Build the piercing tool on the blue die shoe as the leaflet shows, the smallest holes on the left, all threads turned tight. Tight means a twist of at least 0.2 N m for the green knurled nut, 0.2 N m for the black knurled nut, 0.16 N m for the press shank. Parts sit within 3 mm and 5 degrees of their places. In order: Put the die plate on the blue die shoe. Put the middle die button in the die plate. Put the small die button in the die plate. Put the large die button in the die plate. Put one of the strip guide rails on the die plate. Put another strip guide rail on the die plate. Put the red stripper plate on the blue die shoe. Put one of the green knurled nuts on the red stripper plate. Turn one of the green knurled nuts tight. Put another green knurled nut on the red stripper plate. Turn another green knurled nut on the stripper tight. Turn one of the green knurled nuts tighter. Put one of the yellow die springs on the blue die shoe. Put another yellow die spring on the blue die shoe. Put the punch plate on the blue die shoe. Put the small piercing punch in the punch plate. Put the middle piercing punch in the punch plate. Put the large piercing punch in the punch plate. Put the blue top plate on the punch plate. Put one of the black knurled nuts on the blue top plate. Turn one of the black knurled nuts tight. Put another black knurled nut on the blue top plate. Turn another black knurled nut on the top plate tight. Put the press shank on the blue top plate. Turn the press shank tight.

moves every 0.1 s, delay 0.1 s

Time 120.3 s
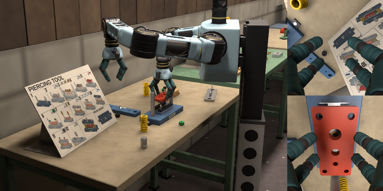C518 R521641690500600500584500446050t519467630i519533631m481533631r481467631e536583765 L466607647500600500405500469034t519525631i519475631m481475631r481525631e501560580

R500501500
R500505500
R500507500
R500507500
R501507500
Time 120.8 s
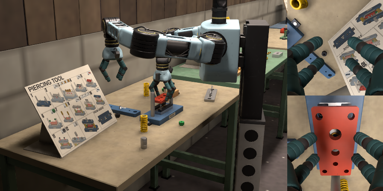C518 R521643690500600500584500446050t519467630i519533631m481533631r481467631e536584765 L466607647500600500405500469034t519525631i519475631m481475631r481525631e501560580

R501506500
R502505500
R501504500
R501503500
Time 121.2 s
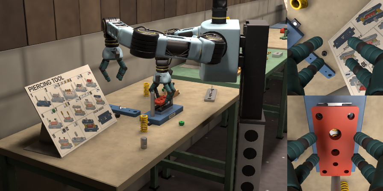C518 R521645690500600500584500446050t519467630i519533631m481533631r481467631e537585765 L466607647500600500405500469034t519525631i519475631m481475631r481525631e501560580

R501501500
hold
hold
R501500500
R501503500
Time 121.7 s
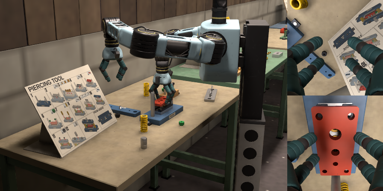C518 R521647690500600500584500446050t519467630i519533631m481533631r481467631e537586765 L466607647500600500405500469034t519525631i519475631m481475631r481525631e501560580

R501508500
R501512500t500513498i500480496m500481496r500518496
R501512500t500504499i500493499m500493499r500506499
R501510500t500499500i500501500m500501500r500499500
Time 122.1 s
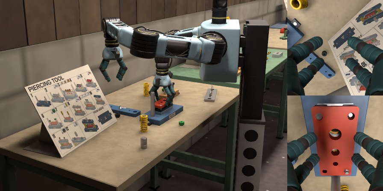C518 R521650690500600500584500446050t519467630i519534631m481534631r481467631e537587765 L466607647500600500405500469034t519525631i519475631m481475631r481525631e501560580

Rt500497500i500503500m500503500r500497500
Rt500495500i500504500m500505500r500495500
Rt500493500i500507500m500506500r500492500
Ri500505500r500494500
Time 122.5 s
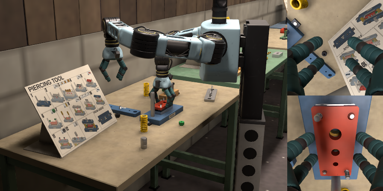C518 R521652690500600500584500446058t519463630i519537631m481538631r481463631e537588764 L466607647500600500405500469034t519525631i519475631m481475631r481525631e501560580

Ri500503500m500502500r500497500
hold
R502495500t500513501i500488500m500488500r500512500
R501487500
R498475505500499500500t500511500i500488500m500489500r500511500
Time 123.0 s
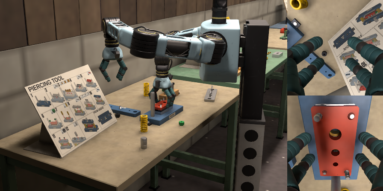C518 R521651690500600500584500446061t519462631i519539631m481539631r481461631e537588764 L466607647500600500405500469034t519525631i519475631m481475631r481525631e501560580

R492464513500498500500t500506498i500490498m500490498r500510498
R484463527500496500500t500507498i500489498m500489498r500511498
R475472544500493500500t500507499i500489498m500489498r500511498
R469483559501491500500t500499501i500502501m500502501r500498501
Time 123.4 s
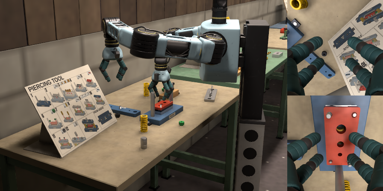C518 R518642694500600499585500448036t519473630i519525630m481525630r481475630e539583768 L466607647500600500405500469034t519525631i519475631m481475631r481525631e501560580

R467492569501489500500
R471497574501488500500e539488531
R475499576500488501500e541490528
R481499577500488501500e542491525
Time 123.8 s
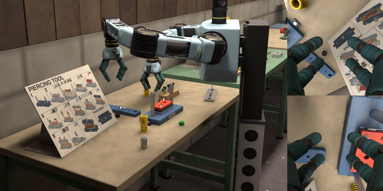C518 R508638714500600500591499458037t519473631i519526631m481526631r481474631e550579778 L466607647500600500405500469034t519525631i519475631m481475631r481525631e501560580

R487499577501488501500e542492522
R494499578501488500500
R499500579501488500500
R505500579501488500500
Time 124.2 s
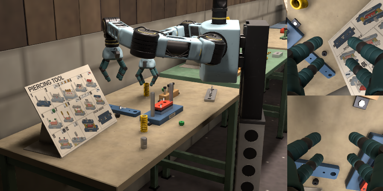C518 R503638739500600499596500471038t519473631i519527631m481527631r481473631e564576786 L466607647500600500405500469034t519525631i519475631m481475631r481525631e501560580

R511500580501488501500
R516499577501488501500
R520499572501489500500
R518500558501492500500
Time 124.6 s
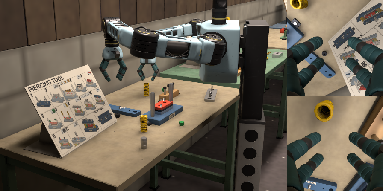C518 R505638764500600499599500484038t519473631i519527631m481527631r481473631e578575789 L466607648500600500405500469034t519525631i519475631m481475631r481525631e501560580

R514502540501495500500
R509502522501497500500
hold
hold
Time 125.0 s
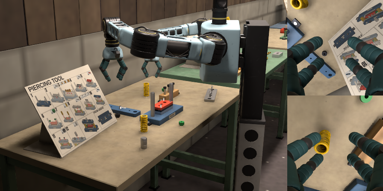C518 R510639780500600499600500491038t519473631i519527631m481527631r481473631e586574790 L466607648500600500405500469034t519525631i519475631m481475631r481525631e501560580

hold
hold
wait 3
R500499498
hold
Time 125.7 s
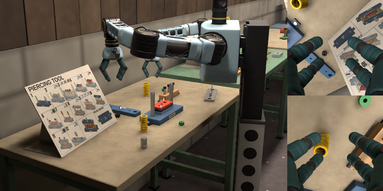C518 R511639781500600500600500492038t519473631i519527631m481527631r481473631e586574790 L466607648500600500405500469034t519525631i519475631m481475631r481525631e501560580

hold
hold
B499501499
B495507489
B488518472
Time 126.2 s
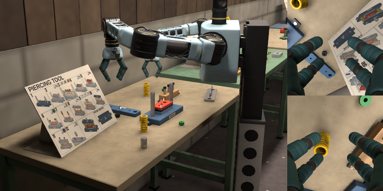C518 R511639780500600500600500492038t519473631i519527631m481527631r481473631e586574790 L466607648500600500405500469034t519525631i519475631m481475631r481525631e501560580

B482529456
B479534449
B481532452
R500500499 B486523465
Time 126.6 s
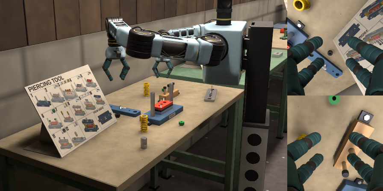C518 R529639777500600500598500480038t519473631i519527631m481527631r481473631e605574778 L470607650500600500402500480034t519525631i519475631m481475631r481525631e496560578

B493511484
hold
hold
hold
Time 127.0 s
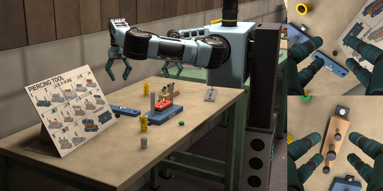C518 R539638773500600500597500474038t519473631i519527631m481527631r481473631e615574770 L471607650500600500401500486034t519525631i519475631m481475631r481525631e493560578

hold
hold
hold
hold
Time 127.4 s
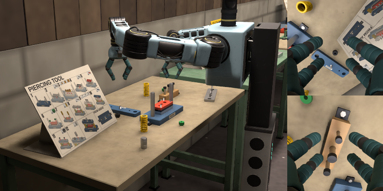C518 R539639774500600500597500474038t519473631i519527631m481527631r481473631e615574770 L472607651500600500401500486034t519525631i519475631m481475631r481525631e494560578

hold
hold
hold
hold
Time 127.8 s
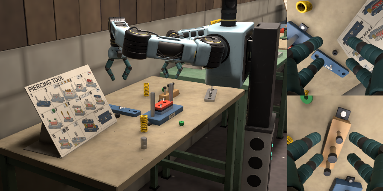C518 R539639774500600499597500474038t519473631i519527631m481527631r481473631e615574770 L471607651500600500401500486034t519525631i519475631m481475631r481525631e494560578

hold
hold
L502491499t500503500i500498500m500497500r500502500
L507483500
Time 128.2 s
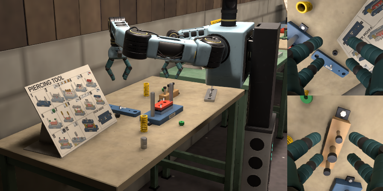C518 R539639774500600500597500474038t519473631i519527631m481527631r481473631e615574770 L471607651500600500401500486034t519525631i519475631m481475631r481525631e494560578

L520479502t500502500i500498500m500498500r500502500
L537483506500499500500
L556495509500498500500
L570510512500497500500
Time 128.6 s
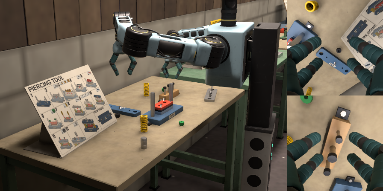C518 R539639774500600500597500474038t519473631i519527631m481527631r481473631e615574770 L478602652499600500401500486039t519528631i519473631m481473631r481527631e494558578

L579530514
L583547514500497499500
L584559514500497499500
L584565513500497498500e493518538
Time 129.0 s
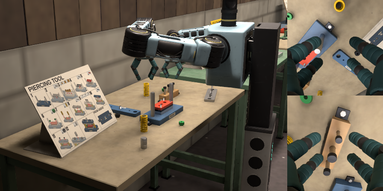C518 R539639774500600500597500474038t519473631i519527631m481527631r481473631e615574770 L502611657498600500402498482039t519528631i519473631m481473631r481527631e493559581

L584567513500497498500
L582567513
L572567510501498499500
L557565507
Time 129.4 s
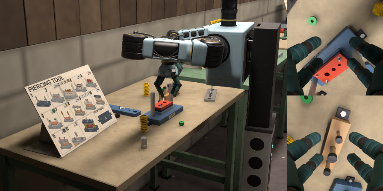C518 R539639774500600500597500474038t519473631i519527631m481527631r481473631e615574770 L525630661499600499402499479039t519528631i519473631m481473631r481527631e491565595

L537555504
L520542501
L509525499
hold
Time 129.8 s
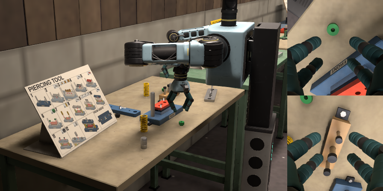C518 R539639774500600500597500474038t519473631i519527631m481527631r481473631e615574770 L539648664499600499402499478039t519528631i519473631m481473631r481527631e492575607

L502505499
hold
hold
hold
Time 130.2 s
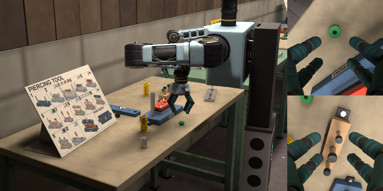C518 R539639774500600500597500474038t519473631i519527631m481527631r481473631e615574770 L540652664500600500402500478039t519528631i519473631m481473631r481527631e493577608

hold
L500499498
L499500497
hold
L500500498
hold
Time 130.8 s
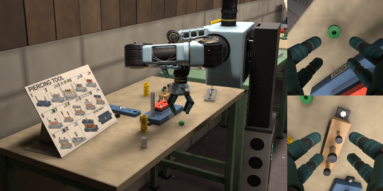C518 R539639774500600500597500474038t519473631i519527631m481527631r481473631e615574770 L540652663500600500402500478039t519528631i519473631m481473631r481527631e492577607

hold
L501502499
L501507499
L501514500
L502521500
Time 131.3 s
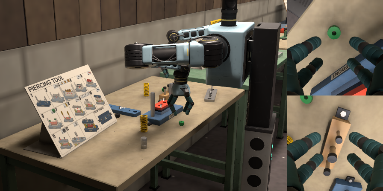C518 R539639774500600500597500474038t519473631i519527631m481527631r481473631e615574770 L540652663500600500402500478039t519528631i519473631m481473631r481527631e492577607

L502525500
L502526499t500494500i500506500m500506500r500494500
L501522499t500487500i500512500m500512500r500488500
L501516499t500487500i500512500m500512500r500488500
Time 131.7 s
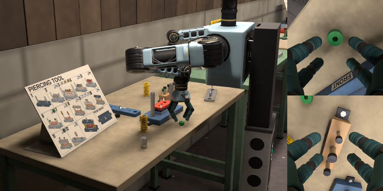C518 R539639774500600500597500474038t519473631i519527631m481527631r481473631e615574770 L541660664500600500402500478036t519526631i519474631m481474631r481526631e493581609

L500509499t500498499i500503499m500503499r500497499
Lt500494497i500511496m500510496r500490496
L500502499t500487494i500521491m500518492r500482492
Lt500483492i500527487m500524488r500476488
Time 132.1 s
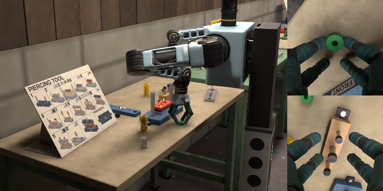C518 R539639774500600500597500474038t519473631i519527631m481527631r481473631e615574770 L540664664500600500402500478020t519518631i519482631m481487629r481513629e494584609

Li500525488m500516491r500484491
Lt500483493i500527487m500513493r500487493
L501500499
L501499499
L501493499
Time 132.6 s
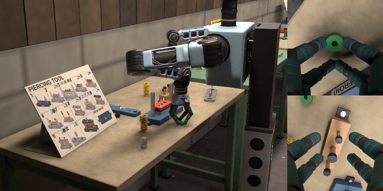C518 R539639774500600500597500474038t519473631i519527631m481527631r481473631e615574770 L540664664500600500402500478018t519516630i519482630m481494626r481505626e494584609

L501485499e498489500
L500470499
L499457500
L495446503500501500500
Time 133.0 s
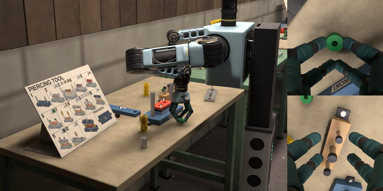C518 R539639774500600500597500474038t519473631i519527631m481527631r481473631e615574770 L540660664500600500402500478018t519516630i519482630m481494626r481505626e493581609

L488442509500503500500
L475443520500505500500
L463448529499508500500
L455461536499510499500
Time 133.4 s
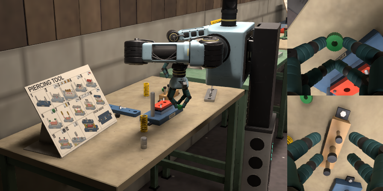C518 R539639774500600500597500474038t519473631i519527631m481527631r481473631e615574770 L538645666500600500402500480018t519516630i519482630m481494626r481505626e492572607

L453476537500511499500
L460496532501509500500
L470511523501507500500
L482520513
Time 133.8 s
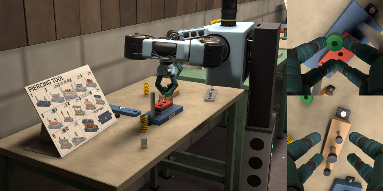C518 R539639774500600500597500474038t519473631i519527631m481527631r481473631e615574770 L523633679501600499400501491018t519516630i519482630m481494626r481505626e493568609

L491521506
L497515502
hold
L500503499
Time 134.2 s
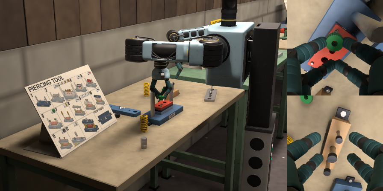C518 R539639774500600500597500474038t519473631i519527631m481527631r481473631e615574770 L518639682501600500400501495018t519516630i519482630m481494626r481505626e493572611

hold
hold
hold
L500503498500500501500
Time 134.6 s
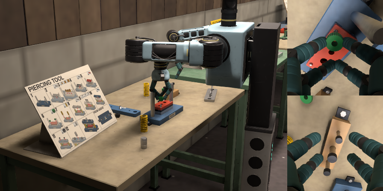C518 R539639774500600500597500474038t519473631i519527631m481527631r481473631e615574770 L518640682501600500400501495018t519516630i519482630m481494626r481505626e493572611

L500507498
L500509498
L500510498
L500509498
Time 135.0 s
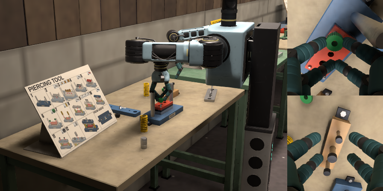C518 R539639774500600500597500474038t519473631i519527631m481527631r481473631e615574770 L518642682500600500400500495018t519516630i519482630m481494626r481505626e493573611

L500508499t500484494i500528486
L500506499
L501504499
hold
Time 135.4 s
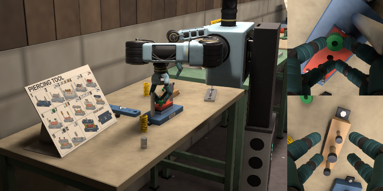C518 R539639774500600500597500474038t519473631i519527631m481527631r481473631e615574770 L518645682500600500400500495018t519516630i519482630m481494626r481505626e493574612

hold
hold
L500501499t500481492i500532483m500517490r500483490
L500503499t500476489i500537477m500523485r500477485
L500504499t500475488i500538475m500524484r500476484
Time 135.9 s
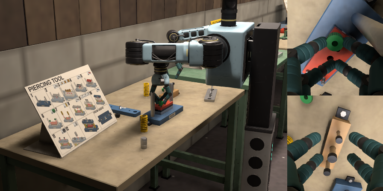C518 R539639774500600500597500474038t519473631i519527631m481527631r481473631e615574770 L518645682500600500400500495018t519517630i519483630m481495626r481505626e493574612

L501504498500504500500
L504503498500522500500
L507502497500543500500
L509501496500560500500e500493502
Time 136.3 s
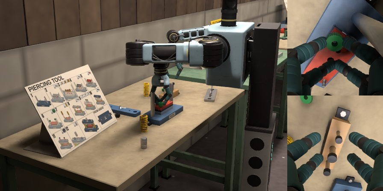C518 R539639774500600500597500474038t519473631i519527631m481527631r481473631e615574770 L518647682500600500400500501017t519516630i519483630m481495626r481505626e493575612

L510501494500568500500
L509501492500571500500
L507501490500572499500
L505501489500572499500
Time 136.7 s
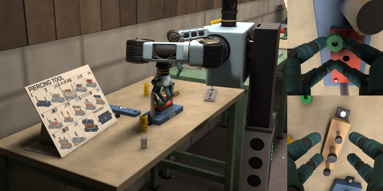C518 R539639774500600500597500474038t519473631i519527631m481527631r481473631e615574770 L521647681499600500418500557017t519516630i519483630m481495626r481505626e493573612

L504501488500572499500
L501501488501572499500
L499501488501568499500t500481492i500531483m500518489r500482489
L498500491500550499500t500493498i500511496m500507497r500493497
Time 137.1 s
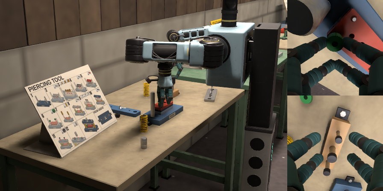C518 R539639774500600500597500474038t519473631i519527631m481527631r481473631e615574770 L523647678500600500493500600017t519516630i519483630m481495626r481505626e493572610

Lt500501500i500499500m500499500r500501500
L499500497t500503500i500497500m500497500r500503500
L499500498500500500500i500497500
L501499501500479500500
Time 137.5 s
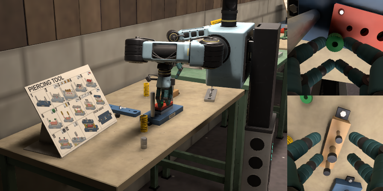C518 R539639774500600500597500474038t519473631i519527631m481527631r481473631e615575770 L522647676500600500535500594022t519519630i519480631m481493627r481507627e492572609

L502499504500457501500i500500499m500499500r500501500e501499506
L502499508500440501500i500501500
L500499509500432501500
L498500509500430501500i500501500
